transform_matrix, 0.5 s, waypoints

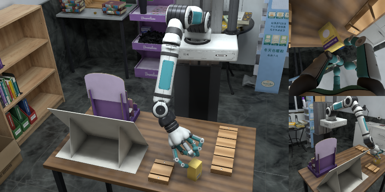R 717 34 102, 32 59 -74, 34 66 67, 31, tips 0 17 125, 41 -13 147, 16 22 108, -16 22 108, -41 -14 147. Base. Camera 1665 83 1035, -81 -21 -54, -21 98 -6
matrix: -0.884 0.340 0.320 0.717 0.467 0.657 0.593 0.034 -0.009 0.673 -0.739 0.102; gripper: 0.031; thumb: 0.000 0.017 0.125; index: 0.041 -0.013 0.147; middle: 0.016 0.022 0.108; ring: -0.016 0.022 0.108; little: -0.041 -0.014 0.147
base: 0.000 0.000 0.000

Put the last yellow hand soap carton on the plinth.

matrix: -0.884 0.340 0.320 0.722 0.467 0.656 0.592 0.045 -0.009 0.673 -0.739 0.088; thumb: 0.000 0.016 0.124; index: 0.041 -0.013 0.146; middle: 0.016 0.022 0.109
